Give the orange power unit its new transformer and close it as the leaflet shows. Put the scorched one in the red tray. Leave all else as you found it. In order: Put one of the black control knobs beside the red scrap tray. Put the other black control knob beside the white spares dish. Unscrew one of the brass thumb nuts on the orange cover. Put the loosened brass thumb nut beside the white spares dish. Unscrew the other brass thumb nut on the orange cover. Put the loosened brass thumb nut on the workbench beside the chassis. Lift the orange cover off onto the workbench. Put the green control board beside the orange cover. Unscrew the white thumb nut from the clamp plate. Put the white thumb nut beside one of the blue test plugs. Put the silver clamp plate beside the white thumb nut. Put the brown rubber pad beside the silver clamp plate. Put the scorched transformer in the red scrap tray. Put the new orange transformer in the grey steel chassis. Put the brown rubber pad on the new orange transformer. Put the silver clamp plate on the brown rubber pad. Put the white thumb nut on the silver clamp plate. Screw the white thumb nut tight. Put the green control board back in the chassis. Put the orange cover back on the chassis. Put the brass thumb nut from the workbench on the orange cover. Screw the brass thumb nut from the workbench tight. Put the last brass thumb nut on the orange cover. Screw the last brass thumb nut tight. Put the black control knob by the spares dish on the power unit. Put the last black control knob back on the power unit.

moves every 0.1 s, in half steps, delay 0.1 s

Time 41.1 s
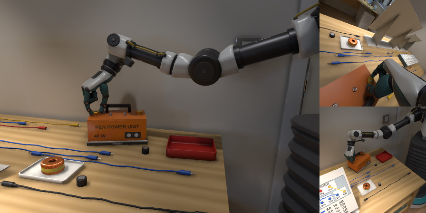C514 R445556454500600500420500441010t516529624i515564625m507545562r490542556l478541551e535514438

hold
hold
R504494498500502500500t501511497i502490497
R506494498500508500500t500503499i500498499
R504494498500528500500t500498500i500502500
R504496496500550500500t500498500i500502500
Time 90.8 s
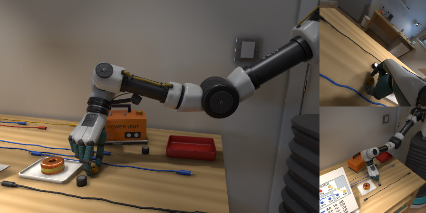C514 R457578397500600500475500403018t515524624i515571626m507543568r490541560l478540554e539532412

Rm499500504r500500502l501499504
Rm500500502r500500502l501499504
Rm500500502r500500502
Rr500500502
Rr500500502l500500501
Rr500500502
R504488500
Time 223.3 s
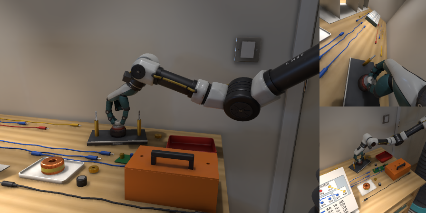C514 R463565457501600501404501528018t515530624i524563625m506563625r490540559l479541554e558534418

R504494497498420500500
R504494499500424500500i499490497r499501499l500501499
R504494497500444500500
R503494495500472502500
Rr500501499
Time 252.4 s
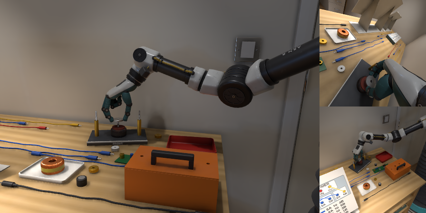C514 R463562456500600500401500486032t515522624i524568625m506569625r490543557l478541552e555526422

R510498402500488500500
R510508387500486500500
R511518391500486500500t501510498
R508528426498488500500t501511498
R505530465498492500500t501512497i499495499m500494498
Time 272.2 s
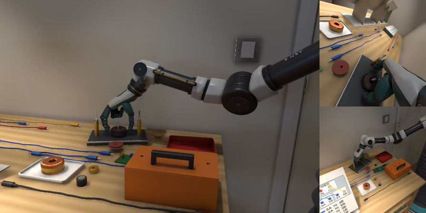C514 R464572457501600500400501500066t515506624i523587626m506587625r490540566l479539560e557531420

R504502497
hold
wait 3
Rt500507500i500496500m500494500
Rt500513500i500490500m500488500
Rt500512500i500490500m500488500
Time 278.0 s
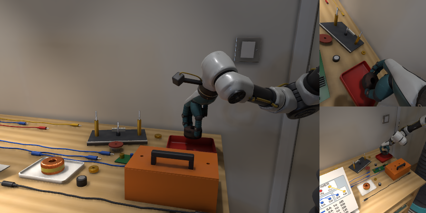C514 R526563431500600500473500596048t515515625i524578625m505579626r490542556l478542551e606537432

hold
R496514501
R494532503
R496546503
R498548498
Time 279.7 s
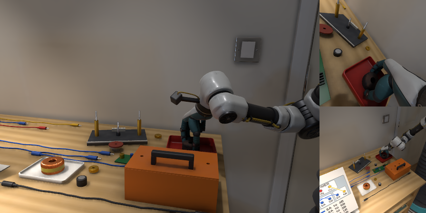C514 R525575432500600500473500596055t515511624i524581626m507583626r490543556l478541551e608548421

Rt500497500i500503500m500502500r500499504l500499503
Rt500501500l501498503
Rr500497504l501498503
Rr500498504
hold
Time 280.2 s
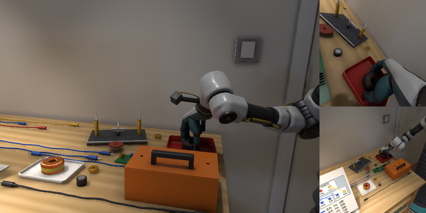C514 R525575432500600500473500596063t515508624i524586626m507586626r490540562l479539557e608549421

Rr500500502l500500502
Rr500500502
hold
Rl500501501
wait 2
R500496498
R500496500
hold
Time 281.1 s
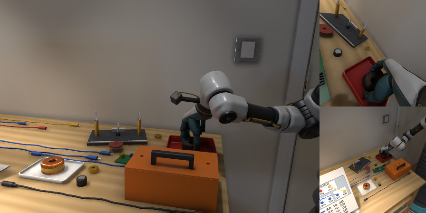C514 R525575432500600500473500596063t515508624i524586626m507586626r490540566l478539560e608548421

hold
hold
R499486496t500498500i500502500m500501500
R499472496
R499456496i500501500
R497448496
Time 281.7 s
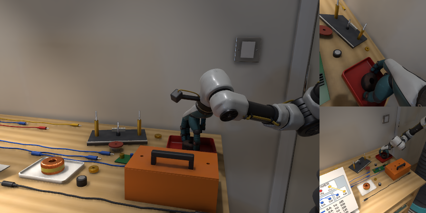C514 R525573432500600500473500596065t515507624i524587626m507587626r490540566l478539560e608547423

R491448495500494500500
R478454489500486500500
R451468479500468500500
R423482467500454500500
R399490460500442500500
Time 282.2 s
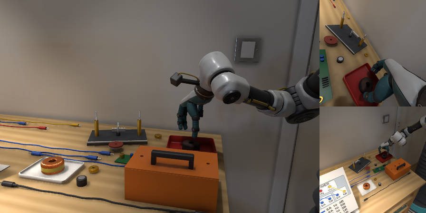C514 R521562431500600500464500593066t515506624i524587626m507587626r490540566l478539560e603542429

R386494453500436500500
R380494450500436502500
R380496450500440502500
R380496452500446502500
R380496452500450502500
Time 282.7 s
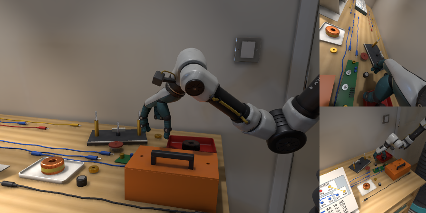C514 R494561420501600500423501564066t515506624i524587626m507587626r490540566l478539560e581555407

R382496452500454502500
R382496450500458502500
R382496452500464502500
R382496452501470504500
R387496455501474504500
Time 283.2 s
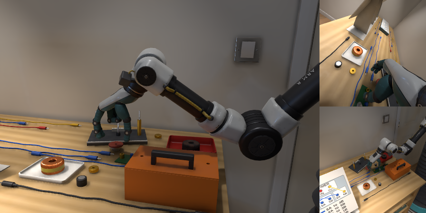C514 R465561408501600500405501531066t515506624i524587626m507587626r490540566l478539560e557550390

R393498455500478502500
R395500456500484502500
R399504458500488502500
R421508469
R451512481500496502500
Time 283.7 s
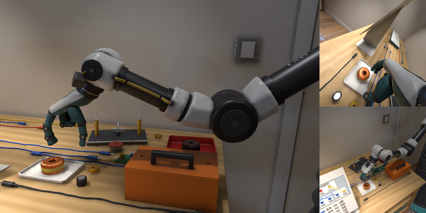C514 R438561398501600500401501514066t515506624i524587626m507587626r490540566l478539560e537534378

R480510491
hold
hold
hold
R502498500
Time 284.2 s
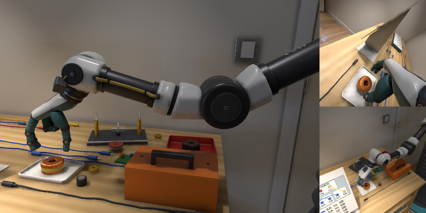C514 R431563395500600500401500512066t515506624i524587626m507587626r490540566l478539560e532528376

hold
hold
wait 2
R506494499
hold
hold
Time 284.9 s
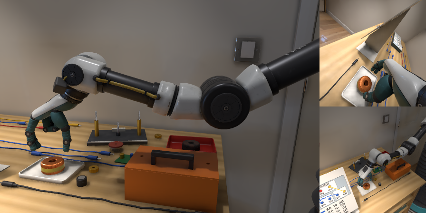C514 R431564395500600500401500512066t515506624i524587626m507587626r490540566l478539560e532528376

hold
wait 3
R502516500
R502534500
R504544499
R502538498
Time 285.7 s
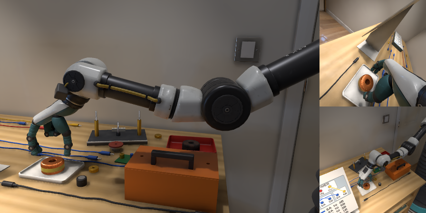C514 R432568396500600500401500512066t515506624i524587626m507587626r490540566l478539560e533529376

R502530498
R504524497
hold
R504502497
hold
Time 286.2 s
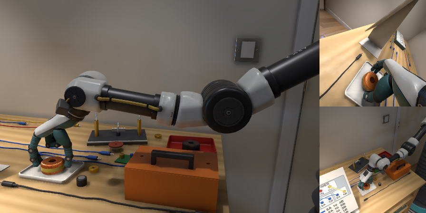C514 R432575395500600500401500512066t515506624i524587626m507587626r490540566l478539560e534530376

hold
Rt500512500i500489500m500488500
hold
Rt500511500i500489500m500493500
Rt500503500i500499500m500497499
Rt501514498i499494499m499492497r500501498l500500498
Rt502525495i499489498m499487496r500500497l501500497
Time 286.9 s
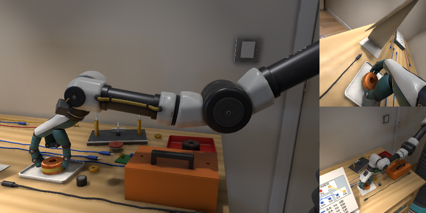C514 R431575395500600500401500512051t515513625i524579626m507579626r490540566l478539560e534530376

Rt502528494i499486498m500485496r500500497
Rt502529493i499484497m500483496r500500497l501501497
Rt502529493i498484497r500500497
Rr500500497l500500498
Rr500500497l500500498
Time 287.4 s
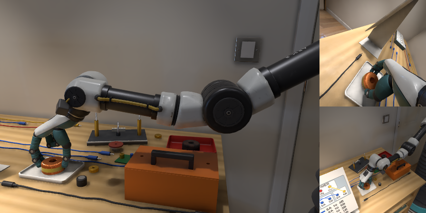C514 R432575395500600500401500512048t515515625i524578625m506578626r491540561l479540555e534530376

R502494498
R502484498r500501497l500501498
R502468498
R502448500
R505432503r499501499l500501499
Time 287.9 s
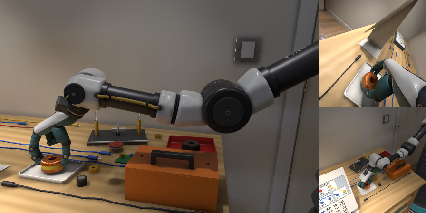C514 R431572395500600500401500512048t516515625i524578625m506578626r491541557l479541552e534530376

R512412516502498500500
R523400535502496500500
R538414567500494500500t501530493r500502499l500500499
R554444593500494500500
R562472612500494500500
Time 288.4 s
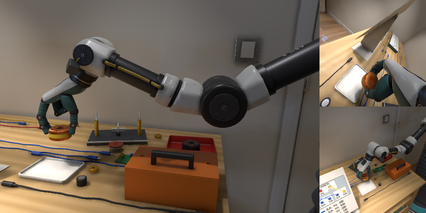C514 R436554404500600500400500509048t516515625i524578625m506578626r490543556l478542551e534528381

R565486616500492500500
R563492614
R564494612500494500500
R565494614500494500500
R565494614500494500500
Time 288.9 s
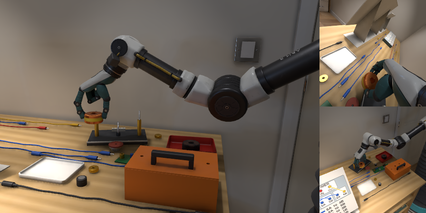C514 R451552433500600500400500504048t515515625i524578625m506578626r490543556l478542551e544531404

R562500608500494500500
R556508597500494500500
R540514569
R524516539500498500500
R510510513
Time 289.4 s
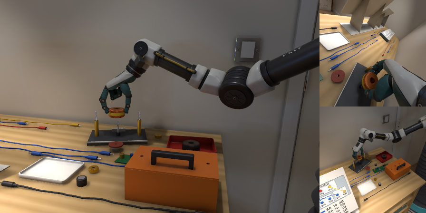C514 R463555456500600500400500500048t515515625i524578625m506578626r490543556l478542551e556527422

hold
R504494497
hold
hold
hold
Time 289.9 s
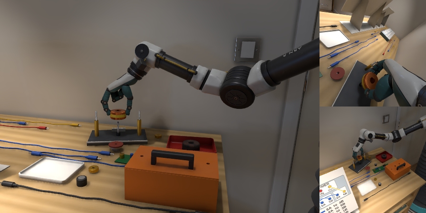C514 R463556457500600500400500499048t515515625i524578625m506578626r490543556l478542551e557527423

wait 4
R501492496
hold
hold
hold
R504512497
R504532497
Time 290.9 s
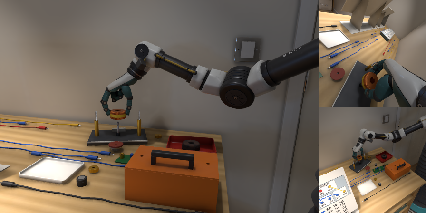C514 R463556457500600500400500499048t515515625i524578625m506578626r490543556l478542551e557527423

R504548497
R502546498
R504538497
R503532495
R504526497
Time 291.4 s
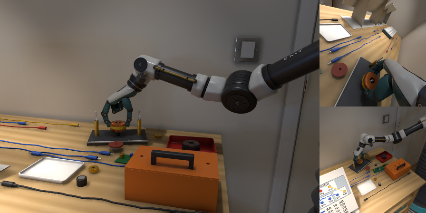C514 R463568457500600500400500499048t515515625i524578625m506578626r490543556l478542551e558530421

R504522497t500530493
R502512500
R502502498
hold
hold
R504496497t501515498i499492499m500492498
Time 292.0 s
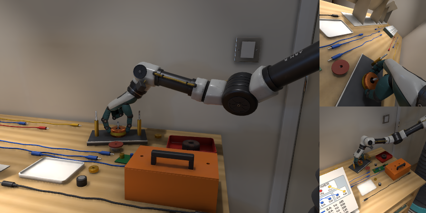C514 R463573457500600500400500499049t514515625i524578625m506578626r490543556l478542551e558531420

Rt501500500i500500501m500499500
Rt500498500i500502500m500502500
Rt500496500i500504500m500504500
Rt500490499i500510499m500510499r500499502l500499501
Rt501492499r500496504l501498505
Rt501496500i500504500m500504500r500499505l500499504
R502496498r500499503l501498504
